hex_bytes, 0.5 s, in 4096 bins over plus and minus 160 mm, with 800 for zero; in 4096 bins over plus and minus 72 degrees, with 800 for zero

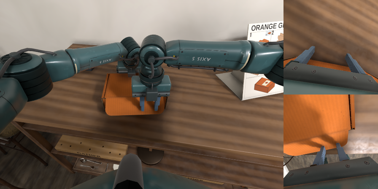R 26 371 310, 0 100 0, 100 0 4, 36. L -45 413 539, -2 90 44, 100 0 5, 100. Base. Head -4 45. Camera 444, 0 71 71, 100 0 0

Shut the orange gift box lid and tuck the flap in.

82B7FA9FD80380480BACD7DD7FB7F97FE7D180516A800800800800800
